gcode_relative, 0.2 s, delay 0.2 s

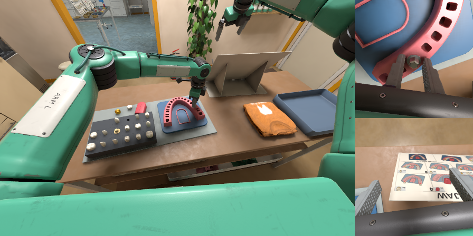R 821 -309 341, 42 -4 -91, 23 -96 15, 110. L 602 -132 80, 1 0 -100, 92 -40 1, 29. Base. Camera 132 -7 549, 62 -4 -78, -6 -100 0

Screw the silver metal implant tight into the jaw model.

T2 G91 G1 X0.4 Y-0.1 Z-0.4 A0.3 B0.0 C0.2 S0.0
